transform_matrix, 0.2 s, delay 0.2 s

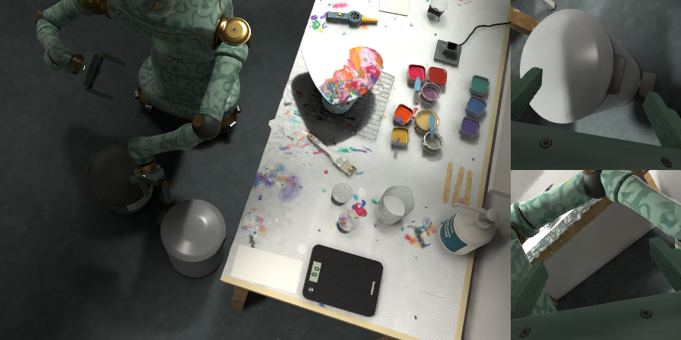R 435 -93 792, 6 99 -8, 89 -9 -45, 110. L 680 114 478, 48 41 -77, -14 -84 -53, 110. Camera 1225 527 2380, -37 -5 -93, -30 95 7
right matrix: 0.455 0.888 0.065 0.435 0.043 -0.094 0.995 -0.093 0.889 -0.450 -0.081 0.792; gripper: 0.110
left matrix: 0.865 -0.139 0.482 0.680 -0.363 -0.837 0.410 0.114 0.347 -0.530 -0.774 0.478; gripper: 0.110

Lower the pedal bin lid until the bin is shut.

done
